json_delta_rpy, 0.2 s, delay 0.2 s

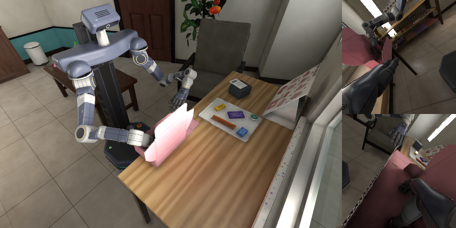R 561 -139 797, 1 2 -100, 12 99 2, 85, tips 15 -4 125, 21 96 125, 4 97 125, -12 98 122, -27 96 106. L 425 216 789, 3 -14 -99, -17 97 -14, 30, tips 55 -104 74, 27 -144 96, 4 -153 102, -18 -145 97, -40 -123 85. Base. Camera 1008 -509 1621, -48 53 -70, 76 66 -2

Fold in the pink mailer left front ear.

{"right": {"position": {"x": 0.1, "y": -0.3, "z": -0.2}, "grip": 0.86, "thumb": {"thumb_x": 0.3, "thumb_y": 1.0, "thumb_z": 0.0}}, "left": {"position": {"x": 13.9, "y": -16.9, "z": 1.1}, "rotation": {"roll": 0.5, "pitch": 1.6, "yaw": -0.7}}}
